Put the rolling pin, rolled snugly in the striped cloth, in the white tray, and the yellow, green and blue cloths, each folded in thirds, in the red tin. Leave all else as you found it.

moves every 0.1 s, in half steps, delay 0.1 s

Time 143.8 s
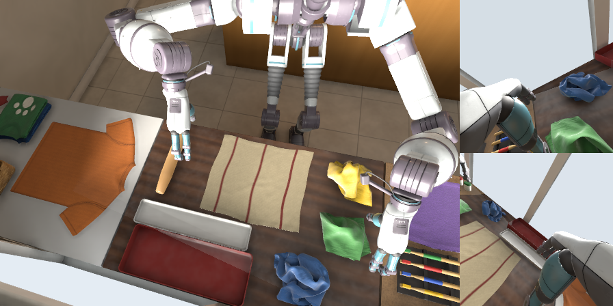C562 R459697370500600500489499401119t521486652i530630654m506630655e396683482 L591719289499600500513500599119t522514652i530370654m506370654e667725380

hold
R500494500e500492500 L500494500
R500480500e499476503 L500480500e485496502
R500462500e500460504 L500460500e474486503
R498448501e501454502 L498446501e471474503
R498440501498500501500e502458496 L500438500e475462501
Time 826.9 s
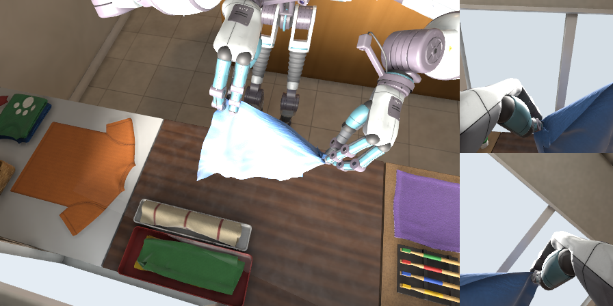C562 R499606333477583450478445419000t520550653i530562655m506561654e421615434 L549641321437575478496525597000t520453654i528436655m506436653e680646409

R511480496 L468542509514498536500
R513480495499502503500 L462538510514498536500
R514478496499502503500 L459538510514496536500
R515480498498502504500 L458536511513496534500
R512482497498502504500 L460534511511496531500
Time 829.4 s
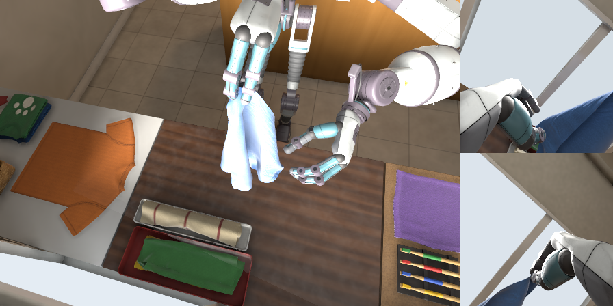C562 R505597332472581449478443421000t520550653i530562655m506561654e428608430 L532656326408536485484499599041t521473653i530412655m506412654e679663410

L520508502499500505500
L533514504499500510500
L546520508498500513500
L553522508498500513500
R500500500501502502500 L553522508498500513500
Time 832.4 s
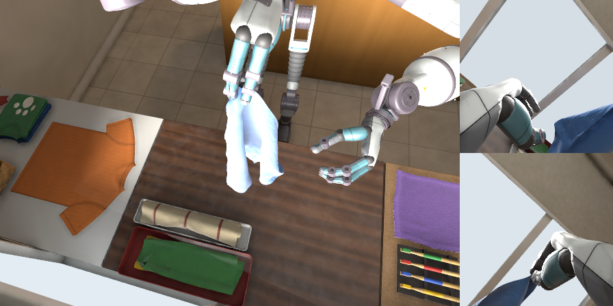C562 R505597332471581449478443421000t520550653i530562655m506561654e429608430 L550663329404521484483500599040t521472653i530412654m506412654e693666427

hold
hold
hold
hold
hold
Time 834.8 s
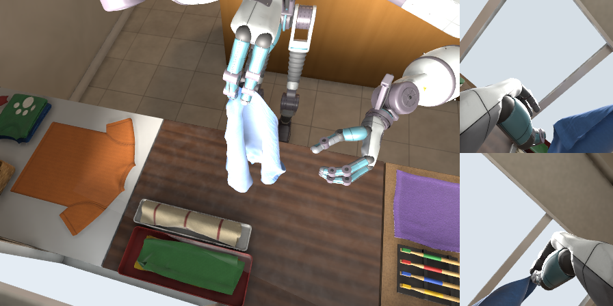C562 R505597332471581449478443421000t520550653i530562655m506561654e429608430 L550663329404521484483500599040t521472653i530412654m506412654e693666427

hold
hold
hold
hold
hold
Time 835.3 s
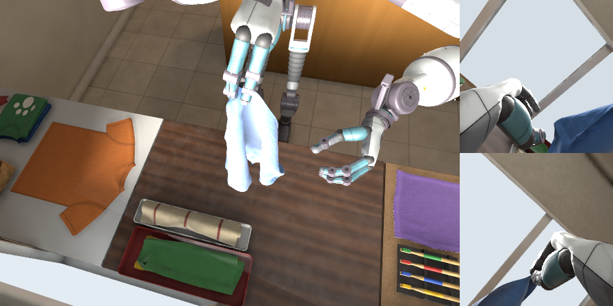C562 R505597332471581449478443421000t520550653i530562655m506561654e429608430 L550663329404521484483500599040t521472653i530412654m506412654e693666427

hold
R499500498502504499500 L496500505500498500500
R500502496501508497500 L493500508501494502500
R500504493501510497500 L491502512499490503500e495516499
R500504493502512499500 L491502512499488503500
R498504492503514498500 L487498514499486503500
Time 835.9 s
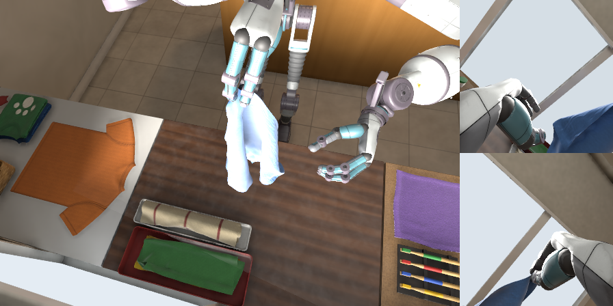C562 R504598331470582452472444422000t520550653i530562655m506561654e431607429 L549663331404520478478500597040t521472653i530412654m506412654e692669427

R498504492503516498500 L487500517499486503500
R497506490502516496500e521486492 L484498516498486504500
R499504491501516497500e525486490 L483500514498484504500
R498504492502516499500 L482498513498484504500
R498506492503516498500 L481500511499486503500
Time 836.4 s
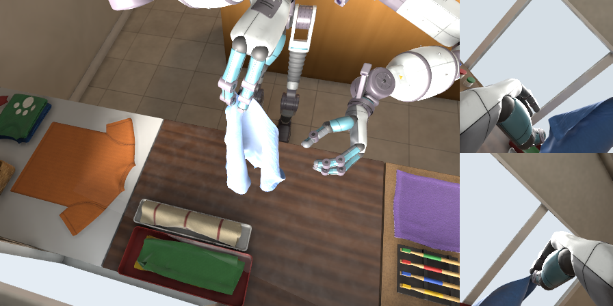C562 R504599329466584458460446425000t520550653i530562655m506560654e437605426 L545662334408517466465500594040t521472653i530412654m506412654e688677424

R497506490503516498500 L478498506500488504500
R497504490501516497500 L473498502499486503500
R497504490501516497500 L468498497498486504500
R497506490503516498500 L464498493498486504500
R497506490503518498500e528486493 L461498488498486504500e440540461
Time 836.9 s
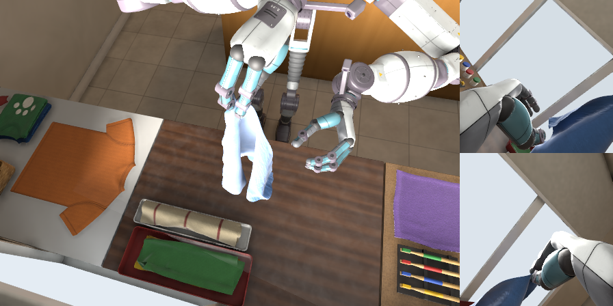C562 R503600327463586464450449430000t520550653i530562655m506560654e442604423 L540662334411514456455500590040t521472653i530412654m506412654e680684419

R498506489502518499500e528478496 L459498485499486503500e438536460
R498504492501516497500e525474499 L461498485499486503500e439534462
R496502493501514497500e521478500 L464498486498488504500e443532468
R497504495502512499500e519480501 L471500489499490503500
R500500496502510499500 L479496491498492501500
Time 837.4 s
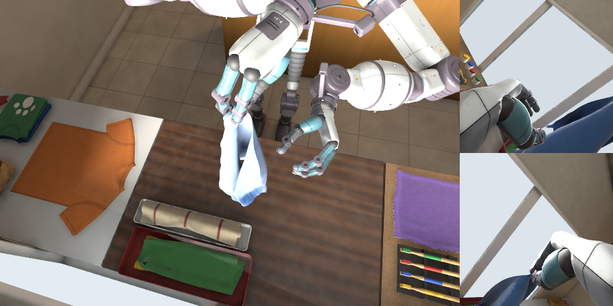C562 R502601325460587471439451437000t520550653i530562655m506560654e449599422 L530661330417511446445499584040t521472653i530412654m506412654e664694409

Re508488502 L488498495
L496500498
hold
hold
hold
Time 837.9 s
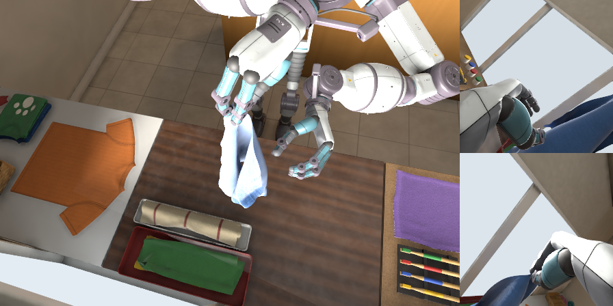C562 R502602325460587473438452438000t520550653i530562655m506560654e451597422 L528661329418511444444500583040t521472653i530412654m506412654e661695408

hold
hold
hold
hold
hold
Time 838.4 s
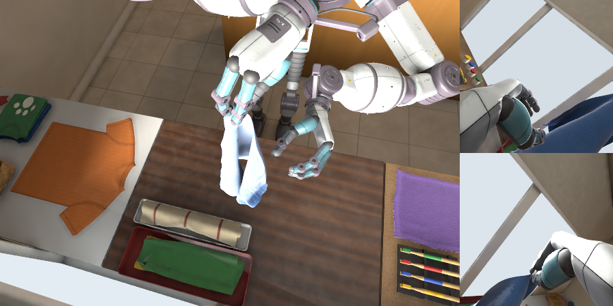C562 R502602325460587473438452438000t520550653i530562655m506560654e450597422 L528661329418511444444500583040t521472653i530412654m506412654e661695408

hold
hold
hold
hold
hold
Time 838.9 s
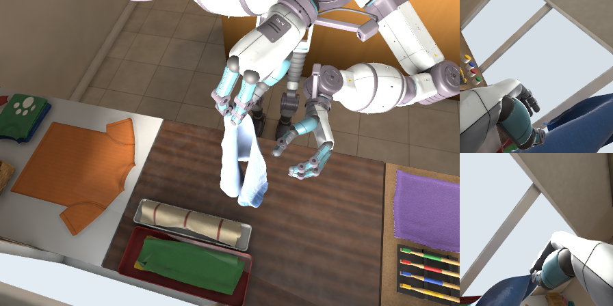C562 R502602325460587473438452438000t520550653i530562655m506560654e451597422 L528661329418511444444500583040t521472653i530412654m506412654e661695408

hold
hold
hold
hold
hold
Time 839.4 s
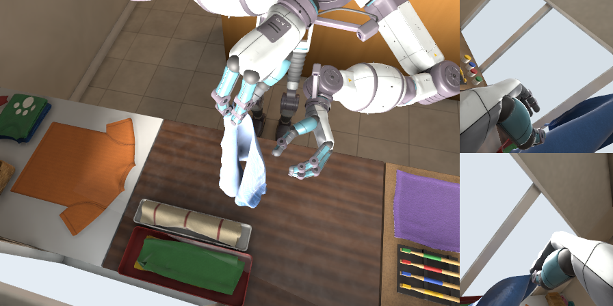C562 R502602325460587473438452438000t520550653i530562655m506560654e451597422 L528661329418511444444500583040t521472653i530412654m506412654e661695408

hold
hold
hold
hold
hold
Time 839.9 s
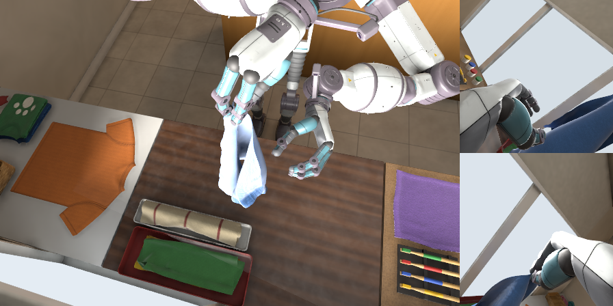C562 R502602325460587473438452438000t520550653i530562655m506560654e451597422 L528661329418511444444500583040t521472653i530412654m506412654e661695408

hold
hold
hold
hold
hold
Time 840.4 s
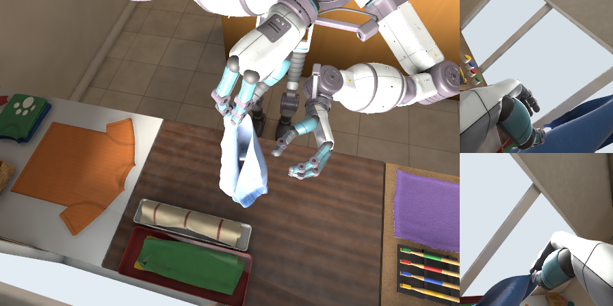C562 R502602325460587473438452438000t520550653i530562655m506560654e451597422 L528661329418511444444500583040t521472653i530412654m506412654e661695408

hold
hold
hold
hold
hold
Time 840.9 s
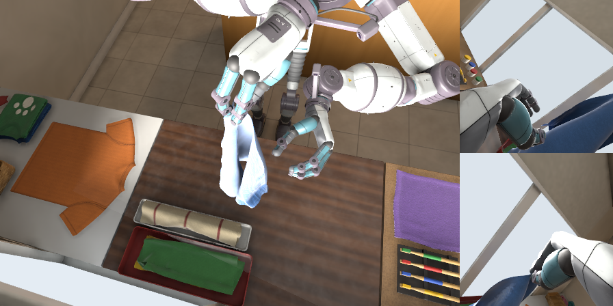C562 R502602325460587473438452438000t520550653i530562655m506560654e451597422 L528661329418511444444500583040t521472653i530412654m506412654e661695408

hold
hold
hold
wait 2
L499500498t500498500i500499500
L497500490500504500500t500497500i500502500m500503500
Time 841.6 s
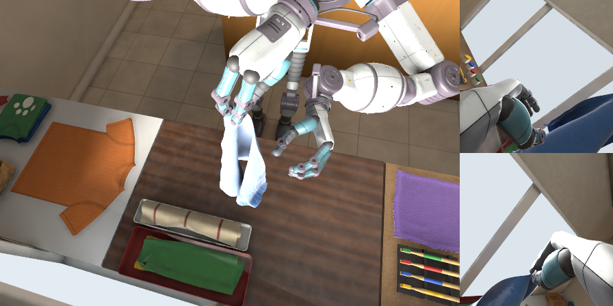C562 R502602325460587473438452438000t520550653i530562655m506560654e451597422 L528661329418511444444500583040t521472653i530412654m506412654e661695408

L492500482501508502500t500495499i500501500m500501500
L488502472499512503500t501488498i500507499m500503499
L485502467498514501500t500499500i500501500m500501500
L485504462500516500500t500498500i500501500e506484494
L485502462500516500500t499506501i500499501e505482493
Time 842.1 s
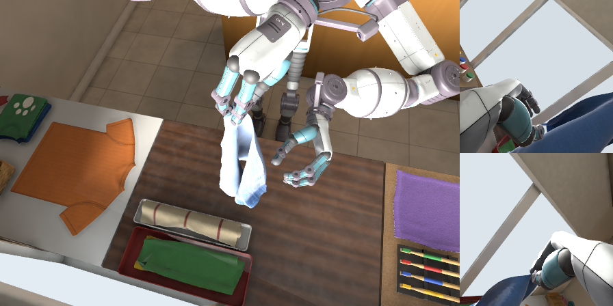C562 R502602325460587473438452438000t520550653i530562655m506560654e451597422 L525661324413510451451500587029t522465652i530416654m506415654e661695408

L483504463498516501500e500486493
L483502466498514501500
L482504469501510502500
L480504473501508502500
L477504476499506503500
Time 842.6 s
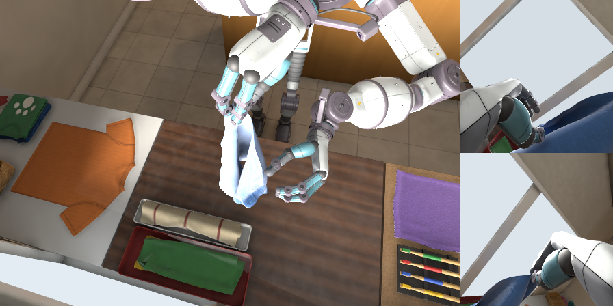C562 R502602325460587473438452438000t520550653i530562655m506560654e451597422 L521662315408509462461499592034t521469653i530415655m506415654e660692405

L476502479498504501500
L477502483498504501500
L476500486e479500487
L478502485e479500487
L482502485501496502500e477504488
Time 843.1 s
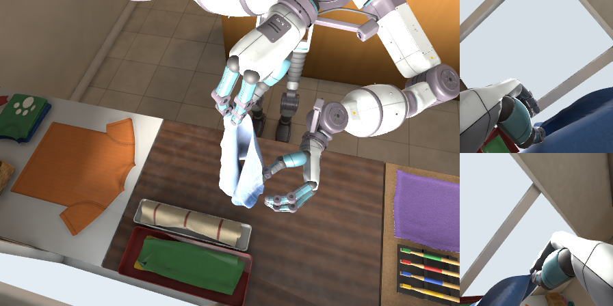C562 R502602325460587473438452438000t520550653i530562655m506560654e451597422 L514662311407507465465500594034t521469653i530415655m506415654e655693402

L486504487501492502500
L487502489500488500500
L491500492500486500500
L492500493500488500500
L495500499500492500500
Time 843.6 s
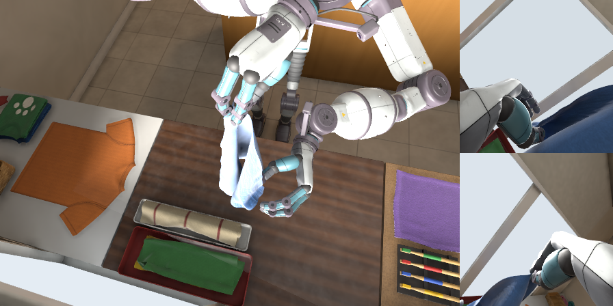C562 R502602325460587473438452438000t520550653i530562655m506560654e451597422 L511663307410507457457499590034t521469653i530415655m506415654e647696400

L497498499
R500500500
hold
hold
hold
